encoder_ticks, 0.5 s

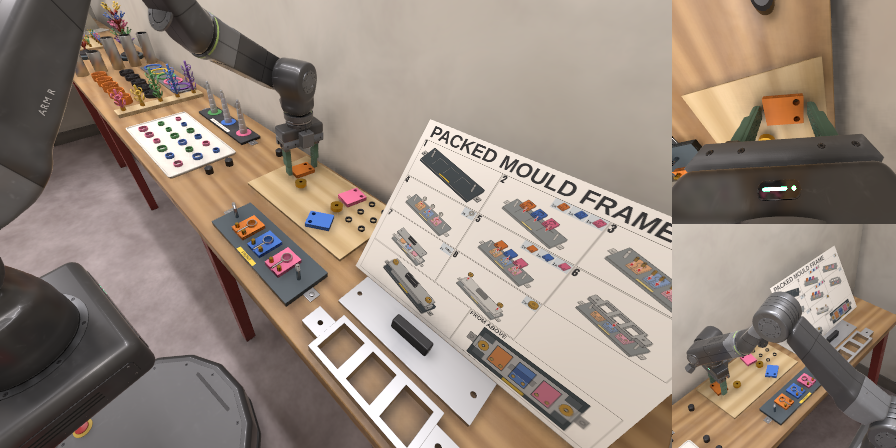R joints -8 58 64 0 58 -64, 681 25 26, -1 0 -100, 95 -30 0, 65. Torso joints 437. Camera 193 -479 482, 57 44 -69, 63 -78 2
1953,2712,2775,2048,2707,1318,65,437

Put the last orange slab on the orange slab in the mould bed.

1954,2714,2779,2051,2696,1316,53,437
